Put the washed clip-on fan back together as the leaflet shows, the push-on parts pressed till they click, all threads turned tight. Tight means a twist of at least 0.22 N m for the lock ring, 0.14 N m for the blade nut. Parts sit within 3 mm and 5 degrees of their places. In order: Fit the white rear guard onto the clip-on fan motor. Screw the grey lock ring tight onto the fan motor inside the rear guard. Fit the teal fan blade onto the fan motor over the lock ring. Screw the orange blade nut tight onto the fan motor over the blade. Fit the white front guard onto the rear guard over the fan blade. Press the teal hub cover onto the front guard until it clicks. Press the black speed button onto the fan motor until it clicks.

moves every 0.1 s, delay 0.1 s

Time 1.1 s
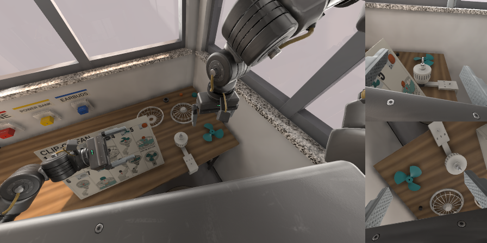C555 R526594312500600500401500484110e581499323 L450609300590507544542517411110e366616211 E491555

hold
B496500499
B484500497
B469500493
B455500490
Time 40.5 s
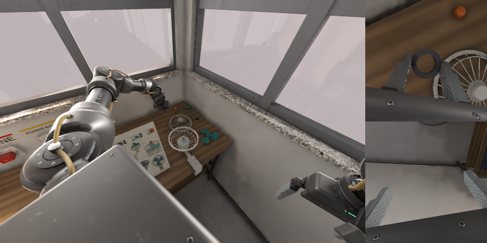C545 R578598263500600500423500564110e624504228 L466653433505588548600500490043e425561364 E540545

L522471452499499500500
L522474451
L523476450500499500500
L523479449
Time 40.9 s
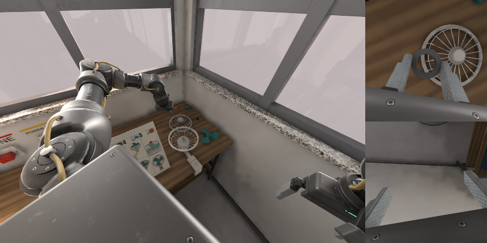C545 R578598263500600500423500564110e623503228 L475641413505588548600500491043e419554362 E540545

L524482448499499501500e519485506
L525485447
L526488446e539482510
L525492445500499500500e550479510
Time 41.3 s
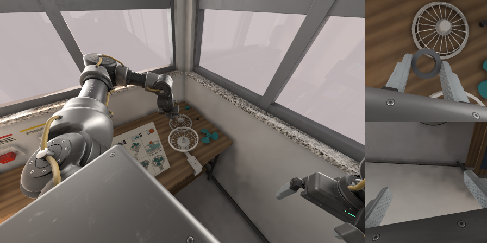C545 R578599263500600500423500564110e623504228 L484634392504588548600500492043e425549364 E540545

L525494445500498500500e563470508
L525499445e578467503
L525503445e589469496
L522507450499499501500e589479489
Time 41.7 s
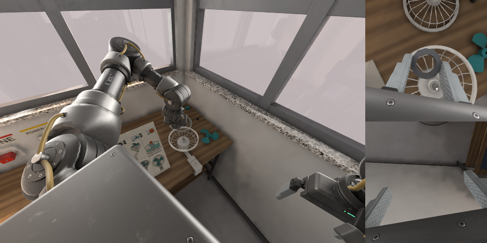C545 R578599263500600500423500564110e624504228 L494632370504587548600499493043e449538367 E540545

L519509456e581492485
L514509468e562497484
L508507480e542496486
L503504491e523496490
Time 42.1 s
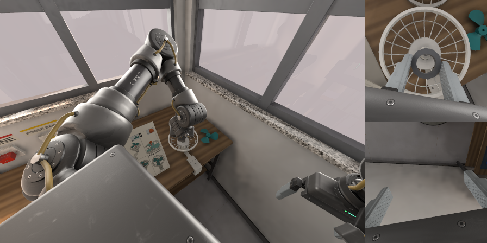C545 R578599263500600500423500564110e623503228 L501635355503588548600500494043e480532362 E540545

Le508498496
hold
L500500500
hold
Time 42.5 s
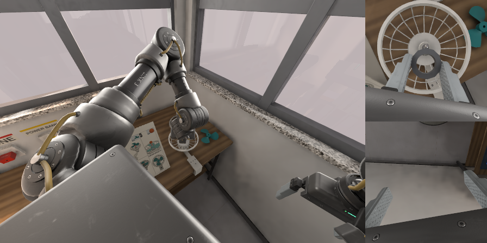C545 R578599263500600500423500564110e623504228 L502636353503588548600500494043e486531359 E540545

L500500503
L500501509
L500505515
L500510520
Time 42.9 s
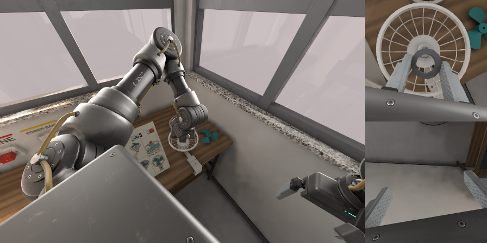C545 R578599263500600500423500564110e623504228 L502637355503588548600500494043e484532360 E540545

L499514518
L500516510
L500517503
L500517499
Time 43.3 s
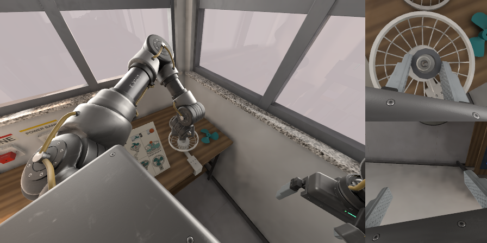C545 R578599263500600500423500564110e624504228 L502642361503588547600500494043e477537363 E540545

L500515499
L500513500
L500510500e499513502
Le499509501
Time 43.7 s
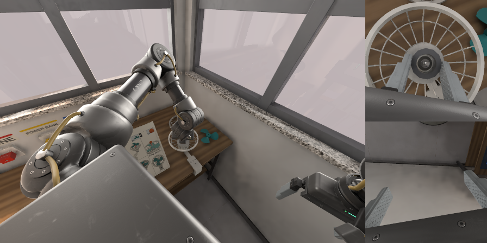C545 R578599263500600500423500564110e623504228 L502649361503588548600500494043e478543365 E540545

hold
hold
L500500500
L500501500
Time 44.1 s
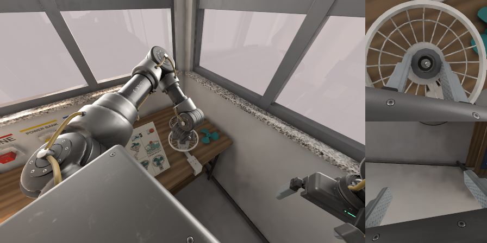C545 R578599263500600500423500564110e623504228 L502649361503588548600500494043e477545365 E540545

L500505500
L500507500500501500500
L500505500500507500500
L500502500501514500500e477509506
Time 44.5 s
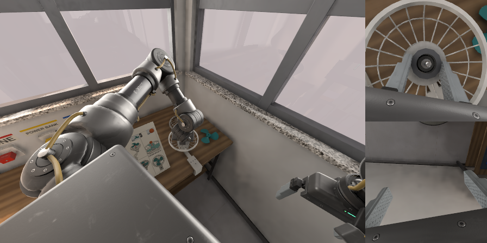C545 R578599263500600500423500564110e623504228 L502651361504588548600500493043e477547365 E540545

L500501500500518500500e463514509
L500502499500519500500e454518507
L500502499499519500500e448520506
Re500500500 L500502499499519500500e445523503
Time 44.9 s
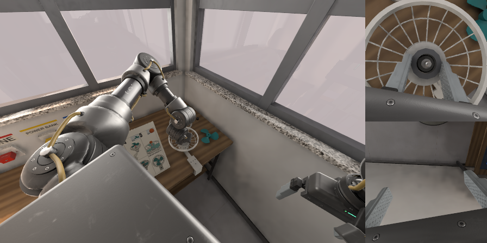C545 R578598263500600500423500564110e623504228 L502651361515588546595500468043e464551368 E540545

L500502499500518500500e446523499
L500502499499517500500
L500502500499512500500
hold
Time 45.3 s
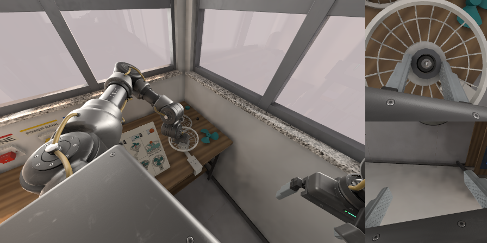C545 R578598263500600500423500564110e624504228 L502651361526588541585500447043e444558368 E540545

hold
hold
hold
L500501500500500501514
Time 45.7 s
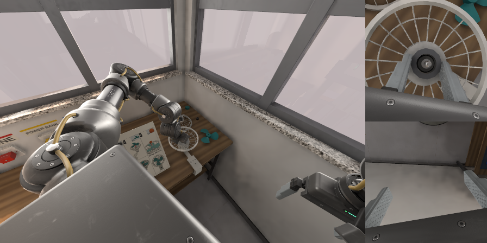C545 R578598263500600500423500564110e623504228 L502651361527588540583500445043e439559368 E540545

hold
hold
hold
L500499499499500500500
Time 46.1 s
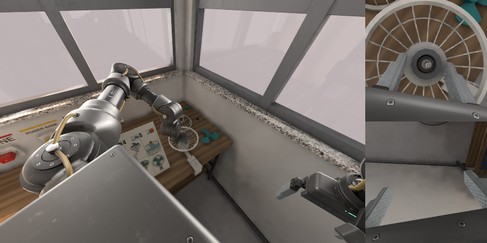C545 R578598263500600500423500564110e623503228 L502651361526588540583501445057e441559368 E540545

L500497499498500501500
L500497499495500503500
L500498500492500505500
L500500500489500507500
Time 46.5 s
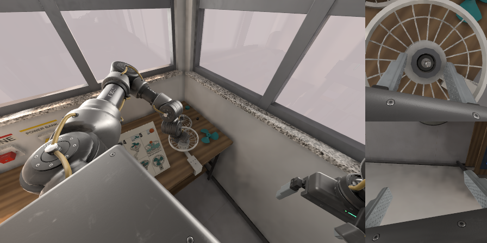C545 R578598263500600500423500564110e623503228 L502650361524590536583500445057e441558368 E540545

L500502500487500509500
L500502500485500510500
L500502500485500510500
L500501499486499509500
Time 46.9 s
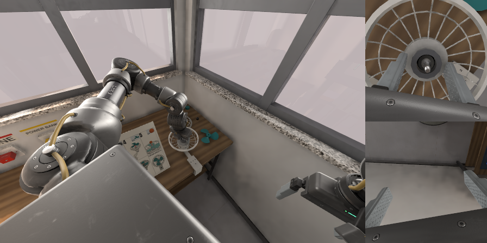C545 R578598263500600500423500564110e623503228 L502651361512598518583500445057e444554368 E540545

L500501499487499508500
L500501500490500507500
L500501501494500504500
L500501500497494502500
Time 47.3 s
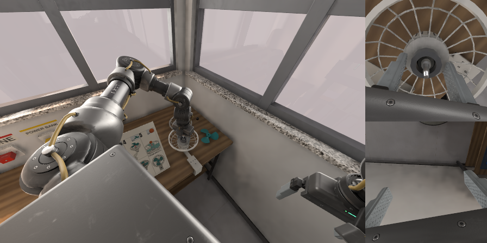C545 R578598263500600500423500564110e623503228 L502652361501600502584500445057e448553368 E540545

L499500500498481501500
L499500500500466501500e500500501
L500500500500453500500
L500500499500445500500
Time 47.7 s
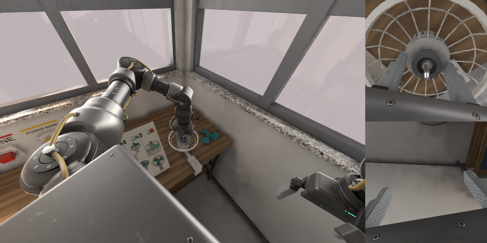C545 R578599263500600500423500564110e623504228 L502652361500600500597500475057e449554368 E540545

L500500500500442500500
Re500500499 L500500500501442500500e499504500
L500500500500442500500
L500500499500442500500
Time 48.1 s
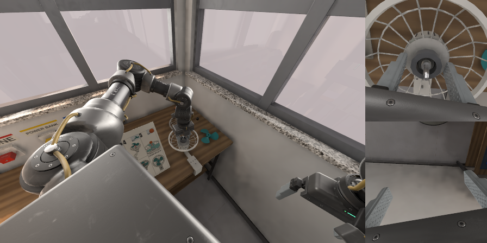C545 R578599263500600500423500564110e623504228 L502652361500600500585500553057e448556368 E540545

L500500500500441501500
L500500500500447501500e500503500
L500500500500457500500
L500500500500472500500
